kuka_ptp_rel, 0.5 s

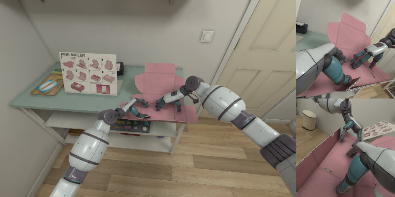R joints 65 33 -56 82 87 -68 -59, 703 -75 820, 1 3 -100, -2 100 3, 119, tips 22 -14 151, 30 130 154, 6 130 154. L joints 21 19 -11 104 59 -44 18, 664 72 840, 11 -82 -57, -99 -3 -15, 55, tips 22 -20 153, 30 -96 155, 6 -96 154. Torso joints 513. Base. Head 6 47. Camera 168 8 1485, 68 7 -73, 10 -99 0

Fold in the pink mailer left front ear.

R: PTP_REL {A1 0.03, A2 -0.06, A3 -0.04, A4 -0.04, A5 -0.04, A6 0.00, A7 0.04}
R: GRIP(108.4)
L: PTP_REL {A1 1.28, A2 2.69, A3 1.42, A4 -2.65, A5 5.35, A6 0.03, A7 -3.07}
L: GRIP(56.1)
